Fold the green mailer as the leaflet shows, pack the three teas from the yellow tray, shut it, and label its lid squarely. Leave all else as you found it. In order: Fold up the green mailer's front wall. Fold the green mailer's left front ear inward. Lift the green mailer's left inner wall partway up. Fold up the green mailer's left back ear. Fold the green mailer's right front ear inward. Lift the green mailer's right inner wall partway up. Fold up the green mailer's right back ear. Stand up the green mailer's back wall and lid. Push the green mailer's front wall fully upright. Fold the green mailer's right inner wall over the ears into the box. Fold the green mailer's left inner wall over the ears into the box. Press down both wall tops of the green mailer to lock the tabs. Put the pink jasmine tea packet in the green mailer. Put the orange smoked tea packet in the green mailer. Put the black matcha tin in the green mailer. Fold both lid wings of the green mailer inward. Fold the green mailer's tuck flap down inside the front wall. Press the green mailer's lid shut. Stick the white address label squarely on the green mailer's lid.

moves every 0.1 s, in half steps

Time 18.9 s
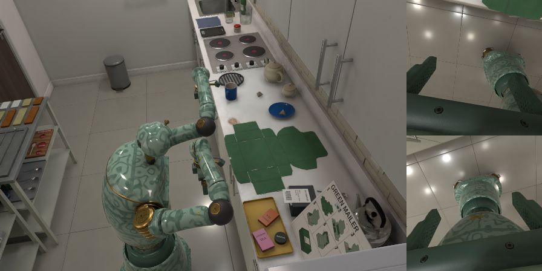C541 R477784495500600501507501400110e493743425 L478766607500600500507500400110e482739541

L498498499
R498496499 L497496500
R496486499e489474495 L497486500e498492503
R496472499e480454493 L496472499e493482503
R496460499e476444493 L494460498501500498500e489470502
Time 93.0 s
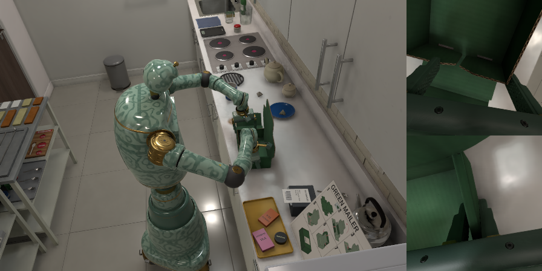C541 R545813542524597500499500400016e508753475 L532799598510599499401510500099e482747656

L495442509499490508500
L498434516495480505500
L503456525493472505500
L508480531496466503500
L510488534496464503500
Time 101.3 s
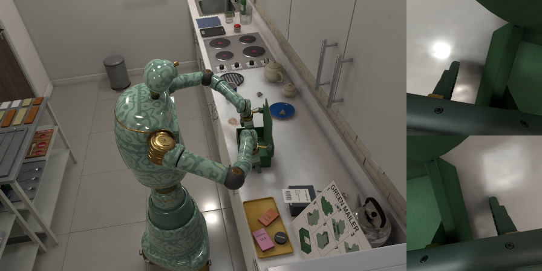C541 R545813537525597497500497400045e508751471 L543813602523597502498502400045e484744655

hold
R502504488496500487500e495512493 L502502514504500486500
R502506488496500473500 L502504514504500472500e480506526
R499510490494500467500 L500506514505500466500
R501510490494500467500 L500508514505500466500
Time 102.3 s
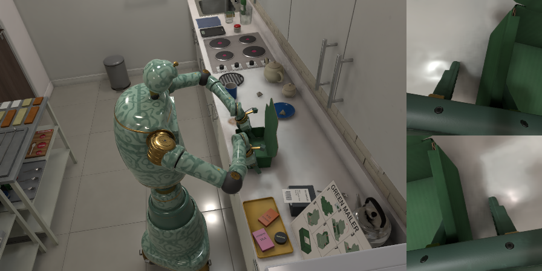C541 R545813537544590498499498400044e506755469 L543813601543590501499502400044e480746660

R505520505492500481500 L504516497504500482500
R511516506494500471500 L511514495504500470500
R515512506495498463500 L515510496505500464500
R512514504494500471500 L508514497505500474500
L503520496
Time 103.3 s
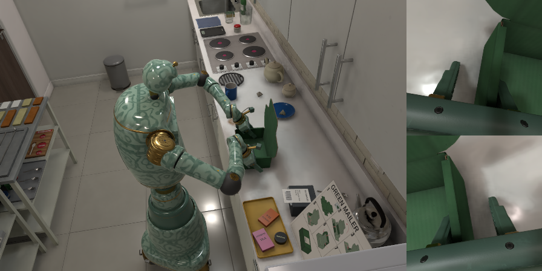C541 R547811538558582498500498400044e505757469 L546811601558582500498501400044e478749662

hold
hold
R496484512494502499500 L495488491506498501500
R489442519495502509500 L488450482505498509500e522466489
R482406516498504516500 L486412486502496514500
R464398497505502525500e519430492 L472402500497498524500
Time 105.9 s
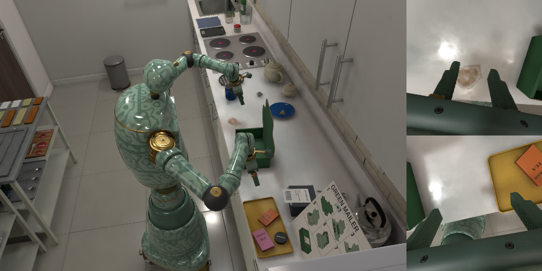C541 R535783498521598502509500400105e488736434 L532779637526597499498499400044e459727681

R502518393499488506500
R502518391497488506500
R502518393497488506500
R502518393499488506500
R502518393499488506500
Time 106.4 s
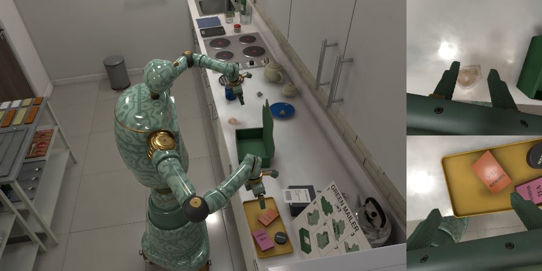C541 R535788470516599503520500402105e470733422 L532779638526597499498499400044e459727681

R500518393497488506500
R500522395497488506500
R502524395497488506500
R501532399499488506500
R502538409499488506500
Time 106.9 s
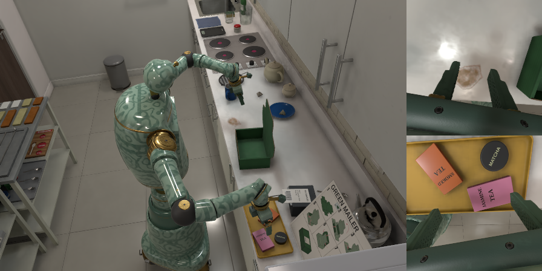C541 R536795442510599503531500405105e462731419 L532779638526597499498499400044e459727681

R501526444497492504500
R499510480
hold
hold
hold
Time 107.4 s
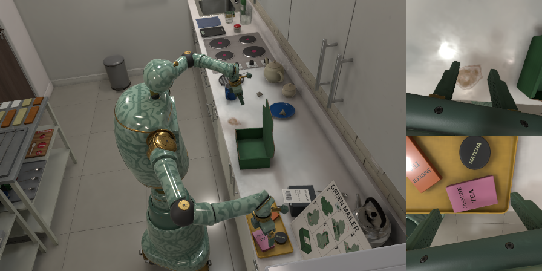C541 R536798435508600503534500406105e461731419 L532779638526597499499499400044e459727681

hold
R499532504500498500503
R499562508
R499568506
R501550504 L500500500
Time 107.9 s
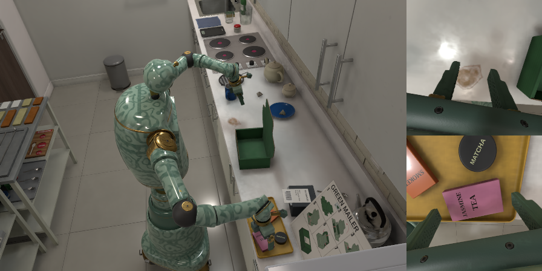C541 R536808436508600503535500406108e463734420 L532779637526597499498500400044e459727681

R502536500
R502530502
R500518500
hold
hold
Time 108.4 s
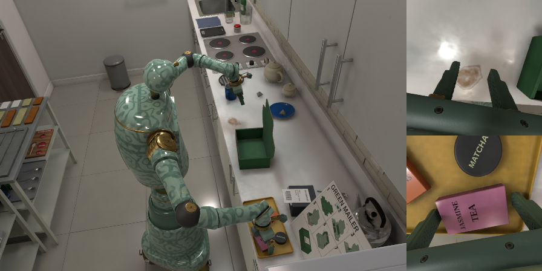C541 R536815436508600502535500406108e465737420 L532780638526597499498500400044e459727681

hold
R500498502500500500497
R500498500500500500496
R500500500500500500497
hold
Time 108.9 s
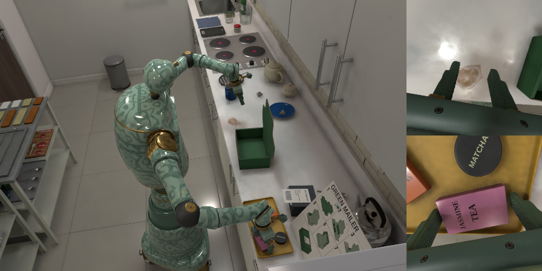C541 R536814436508600502535499406102e465736420 L532780638526597499498500400044e459727681

R500500502500500500497
hold
R500498500500500500497
hold
R498498500500500500497
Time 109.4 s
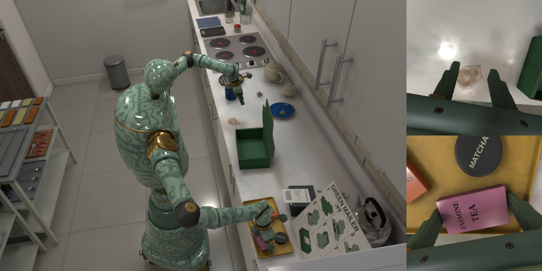C541 R536814436508600502535500406093e465737420 L532780638526597499498500400044e459727681

hold
R498500500500500500497
hold
hold
R500500500
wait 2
R498466518500494500500
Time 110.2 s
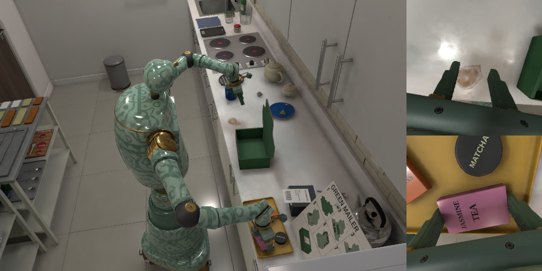C541 R536814436508600502535499406092e465737420 L532780638526597499498500400044e459727681

R494436542500488500500
R490434571500482500500
R490452593500478500500
R490464606502476500500
R488470605502476500500
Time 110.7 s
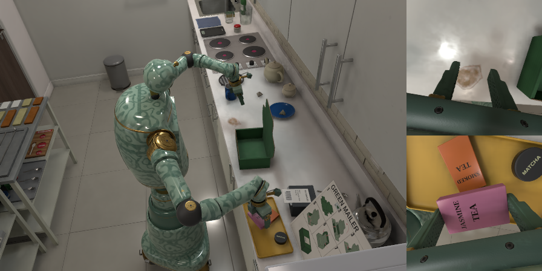C541 R534801455508600504549499413092e466735421 L532780638526597499499500400044e459727681

R488472605500474500500
R488472607500474500500
R489474610500476500500e553510529
R490476608502476500500
R492476608502474500500
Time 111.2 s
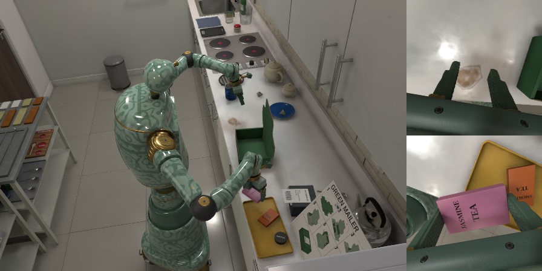C541 R531794486507600506569499428092e478738427 L532780638526597499499500400044e459727681

R490478608500474500500
R492480608500476500500
R494480608500476500500
R496482608502476500500
R498482609502476500500
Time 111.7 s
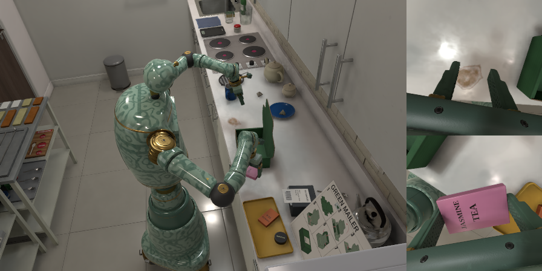C541 R530789514505600507583500445092e495741443 L532780638526597499499500400044e459727681

R498486609500476500500
R499486611500474500500
R502488609500474500500
R506490610502476500500
R507492610502476498500
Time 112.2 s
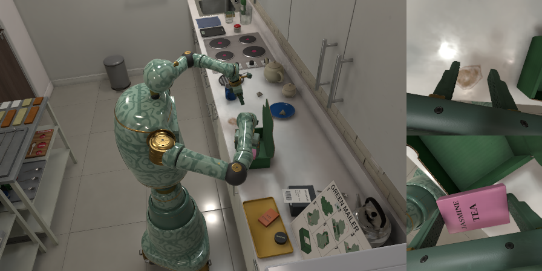C541 R531786543503600508594500465092e509740467 L532780638526597499499500400044e459727681

R510494608502476498500e526508604
R512496609500476498500e518512607
R514500609500476500500
R518504607502474498500
R522508606502474498500
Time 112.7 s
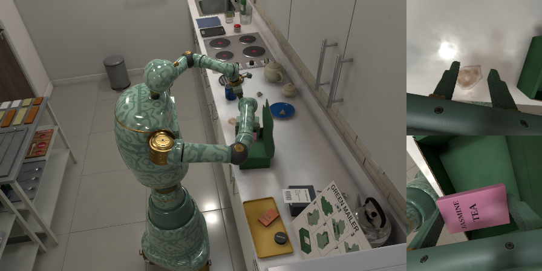C541 R534786569501600508599500485092e514741496 L532780638526597499499500400044e459727681

R526516604502476498500
R525522596502478498500
R516518559502486498500
R507506521
R504500499
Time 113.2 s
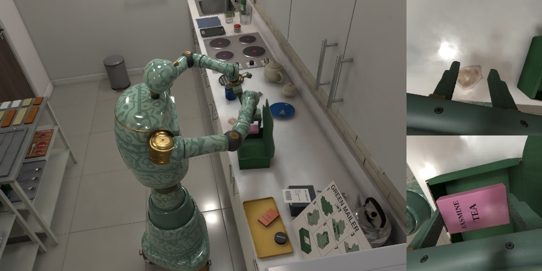C541 R538790588500600509600500500092e510742517 L532780638526597499498500400044e459727681

hold
hold
hold
R500544498
R502586498
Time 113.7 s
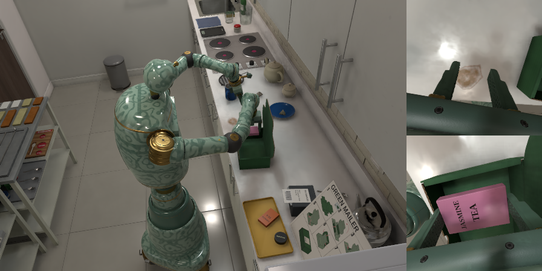C541 R539793588500600509600500500092e509744517 L532780638526597499498499400044e459727681

R500600500
R500586500
R498566500
R498546500
R500524500
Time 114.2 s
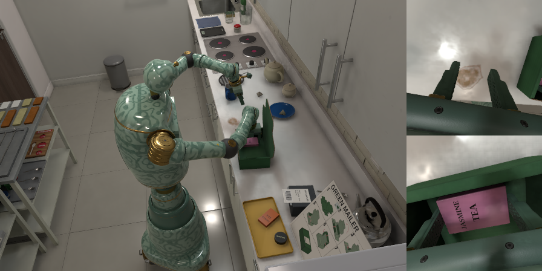C541 R539814587500600509600500500092e505755519 L532780638526597499498500400044e459727681

hold
hold
hold
hold
R500498500500500500510
R500496500
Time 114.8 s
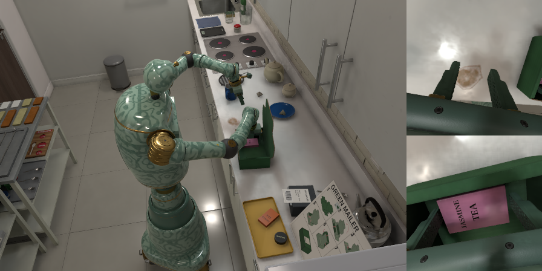C541 R539814588500600509600500500102e505755519 L532780638526597499498499400044e459727681

hold
hold
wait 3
R498454500
R498410498
R495392489500502500500
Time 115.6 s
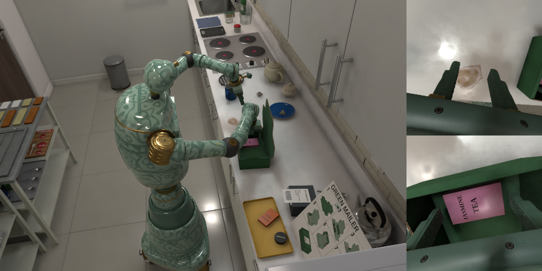C541 R539808588500600509600500500102e507751517 L532780638526597499498499400044e459727681

R489404476500506500500
R481430447500514500500
R473456414500520502500
R472476393498522502500
R474486390498522502500
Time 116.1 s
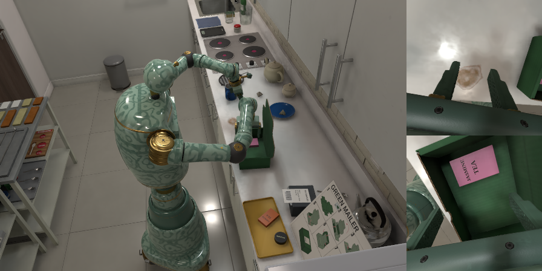C541 R534789572502600509599499487102e513745498 L532780638526597499498499400044e459727681

R481492388500522502500
R487494387500522502500
R491496386500522502500
R495498386498522502500
R501500387498524502500e469498403
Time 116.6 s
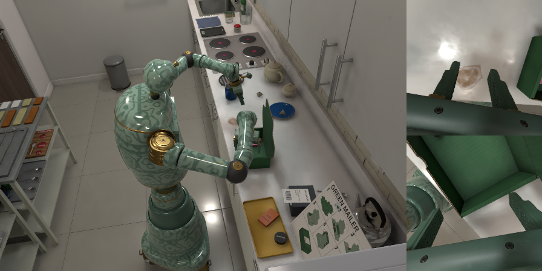C541 R531788543504599509595499468102e510742469 L532780638526597499498499400044e459727681

R505502388498524502500
R507506386500522502500
R509506388500522502500
R513506389500522502500
R515508389498522500500
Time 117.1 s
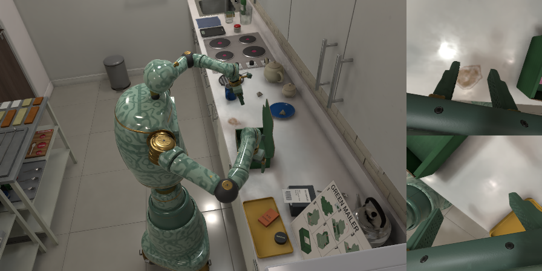C541 R534789514505600508586500450102e498742446 L532780638526597499498499400044e459727681

R517510389498522500500
R519512392500522500500
R521512392500524500500
R523512392498524500500
R522514394498522500500
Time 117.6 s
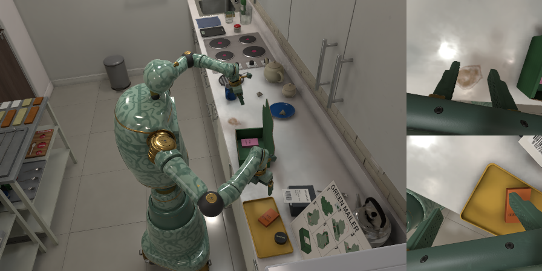C541 R539792486507600506574500433102e484739431 L532780638526597499498499400044e459727681

R522518396500522500500
R522524396500522500500
R521530404500520500500
R514520439498512500500
R505506478498506500500
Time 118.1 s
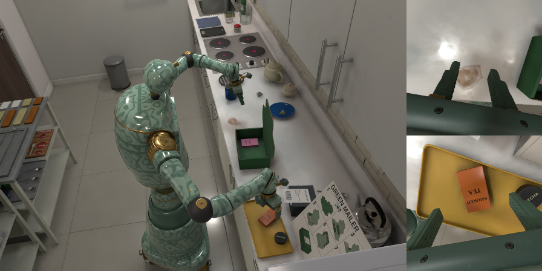C541 R544798462507600505562500421102e476739426 L532780637526597499498500400044e459727681

hold
hold
hold
hold
R505534505500496500463
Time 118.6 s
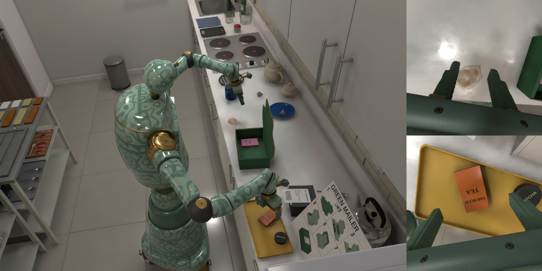C541 R544798461507600505561499421102e476739426 L532780638526597499498500400044e459727681

R509564509
R507568509500496500500
R505550505
R502538502
R502530500
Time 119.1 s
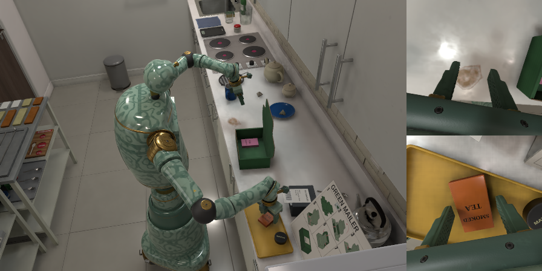C541 R546812463507600505563500422065e478744429 L532780638526597499498500400044e459727681

R500518500
hold
hold
hold
R500498500500500500497
R500500500500500500496
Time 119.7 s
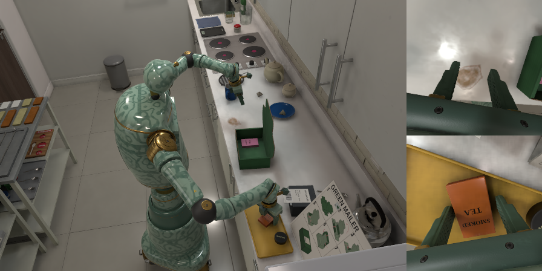C541 R546814463507600505563499422065e478745429 L532780638526597499498500400044e459727681

hold
R498498500500500500497
hold
R500498500500500500497
hold
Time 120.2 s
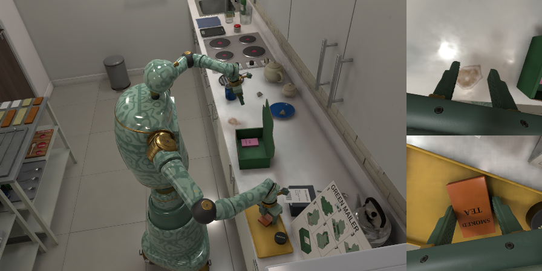C541 R546814463507600505563500422055e478745429 L532780638526597499498500400044e459727681

R500500500500500500497
hold
R498500500500500500497
hold
hold
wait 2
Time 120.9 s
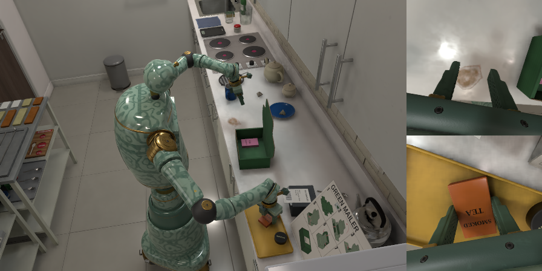C541 R546814463507600505563500422050e478745429 L532780638526597499498500400044e459727681

R496464518500504500500
R491432537500510500500
R487428565500516498500
R482448588500520500500
R478462602500522500500
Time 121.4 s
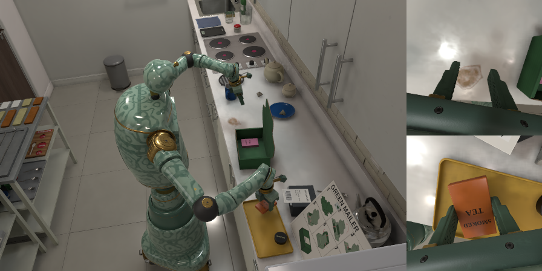C541 R544802475508600505555499416050e481742430 L532779638526597499499500400044e459727681

R478466602500522500500
R480466602500522500500
R482466605500522500500
R484468605502522500500
R488472605502522500500
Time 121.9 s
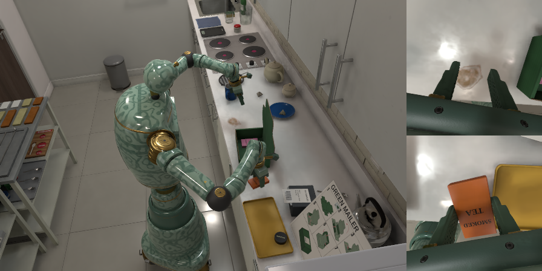C541 R539794503509600503537499407050e494742441 L532780638526597499499500400044e459727681

R492474606500522500500
R496476606500524500500
R502480607502524500500
R508484608502522500500
R514488607500522500500
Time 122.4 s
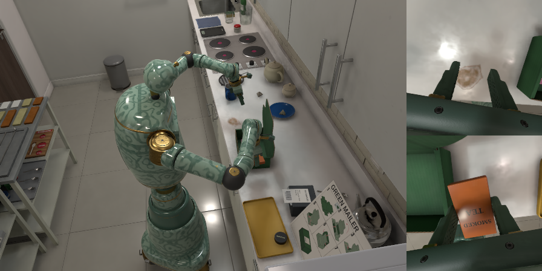C541 R539788531509600502517500401050e508738462 L532780638526597499499500400044e459727681

R522494606500522500500e535494604
R529504603502522498500e524504604
R532514591502520498500e515510597
R523514556500512498500
R510506519
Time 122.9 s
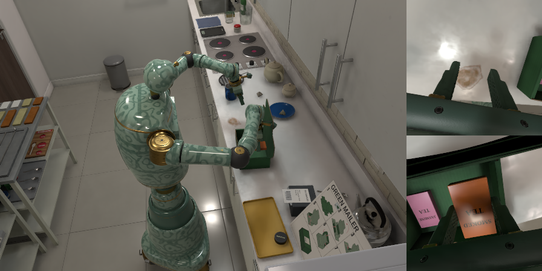C541 R545790555509600499500499400050e514737487 L532780638526597499499500400044e459727681

R502500500502502498500
hold
hold
R500544500500498500500
R500586500
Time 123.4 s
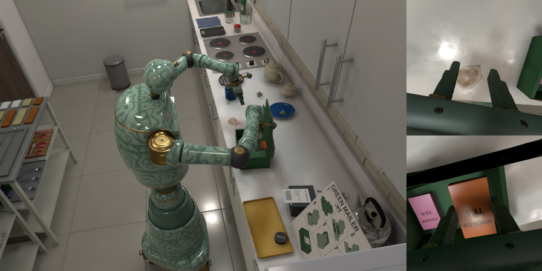C541 R546793555510600500499500400050e514739487 L532780638526597499498499400044e459727681

R498602498
R500588498
R498568500
R498546500
R498522500
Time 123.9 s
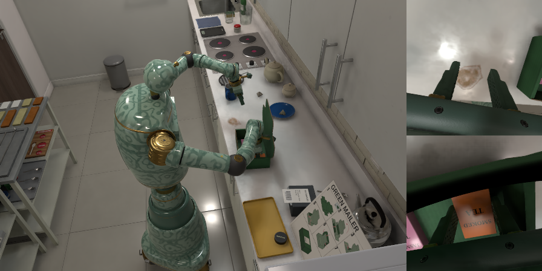C541 R545813555509600500500500400050e511752489 L532780638526597499498499400044e459727681

R500508500
hold
hold
R498496502500500500510
hold
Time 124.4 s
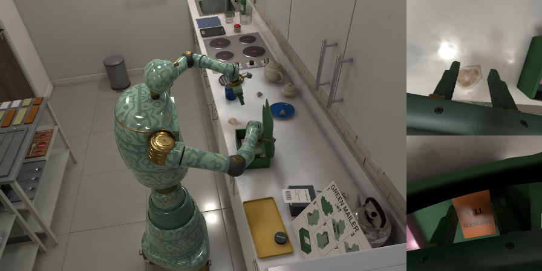C541 R546815555509600500500500400050e511752489 L532780638526597499498499400044e459727681

R500496502
hold
hold
R498500500
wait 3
R500452500500500500505
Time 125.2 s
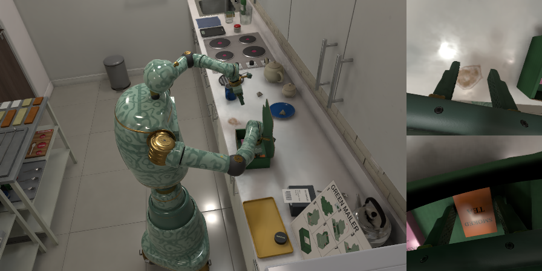C541 R545814555509600500500500400060e511752490 L532780638526597499498499400044e459727681

R498408498
R495388489
R487400474
R480426441500498500500
R472456409500496502500
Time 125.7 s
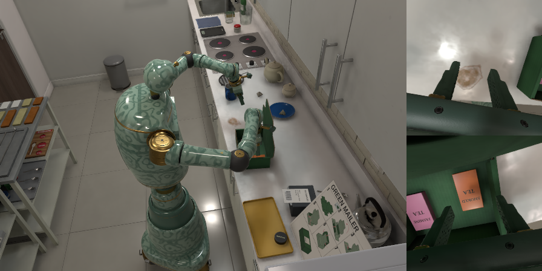C541 R543791550510599500500500400065e513738481 L532780638526597499498499400044e459727681

R472478389500496502500
R479486386e466498395
R485492385500496502500
R491498384
R498502383500496502500
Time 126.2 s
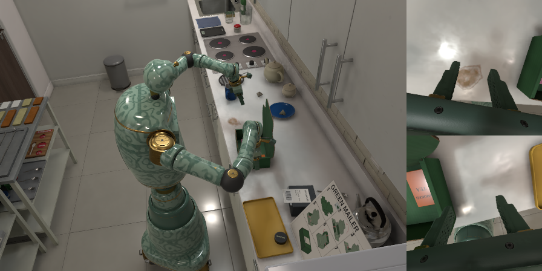C541 R539788521510600501503501400065e504737454 L532780638526597499498499400044e459727681

R502504383
R507506384498496500500
R511508386498496500500
R515510387
R519510388500498500500
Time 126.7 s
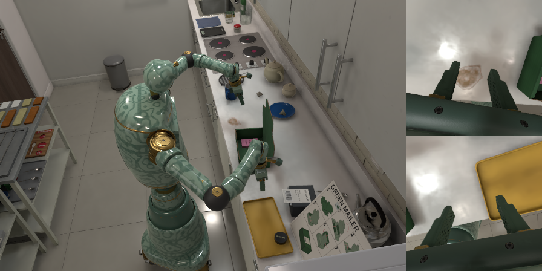C541 R541790494509600501507500400065e489737435 L532780638526597499498499400044e459727681

R521510388500496500500
R523510388
R525512388498496500500
R527514391
R527514391500496500500
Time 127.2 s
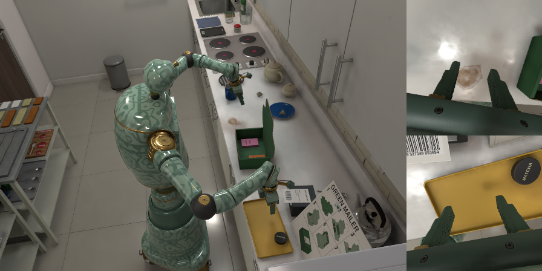C541 R547793464509600501510500400065e478736427 L532780638526597499498499400044e459727681

R527514391
R528520395500496500500
R525526402
R516518440498498498500
hold
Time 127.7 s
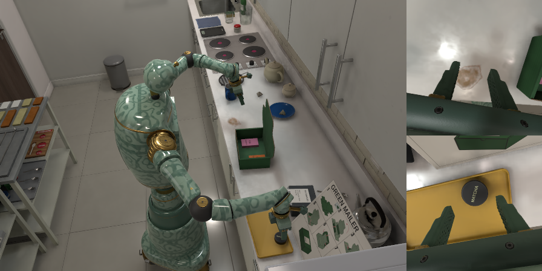C541 R553798437508600502512501401065e477738427 L532780638526597499498500400044e459727681

R500498500
hold
hold
hold
R502500502
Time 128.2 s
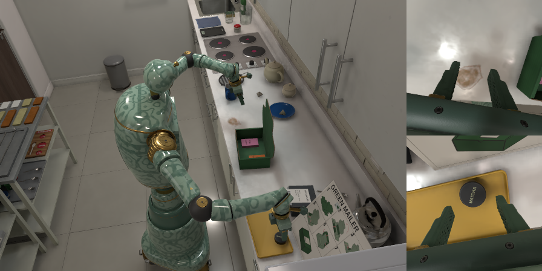C541 R553798436509600501513500401065e477738426 L532780638526597499498500400044e459727681

hold
hold
hold
R502532502
R503562504
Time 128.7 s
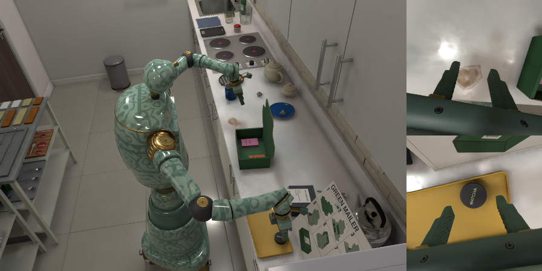C541 R554800437509600501513500401065e477738427 L532779638526597499498500400044e459727681

R502568502
R502550500
R502536500
R502528500
R502518502
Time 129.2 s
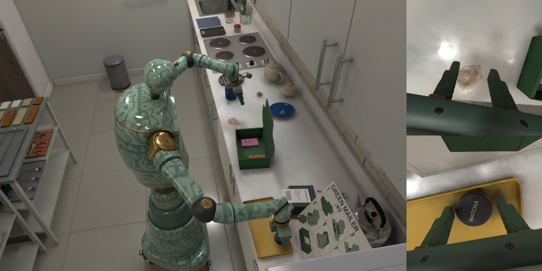C541 R555814437509600501513500401065e479744429 L532780638526597499498500400044e459727681

hold
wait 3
R498500500500500500497
R498500500500500500496
hold
hold
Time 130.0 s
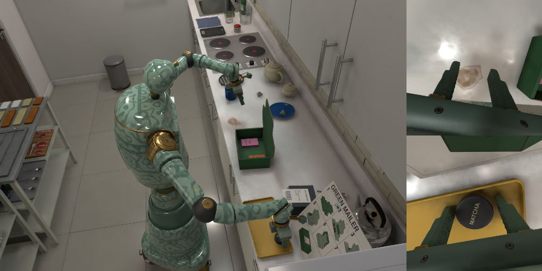C541 R555815437509600501513500401061e479744430 L532780638526597499498500400044e459727681

hold
R498500500500500500497
hold
R498500500500500500497
hold
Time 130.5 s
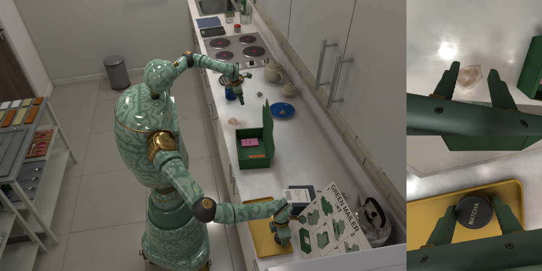C541 R555815437509600501513500401055e479744429 L532780638526597499498500400044e459727681

R500500500500500500497
hold
R500500500500500500497
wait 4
R493464519500494500500
R486432543500486500500
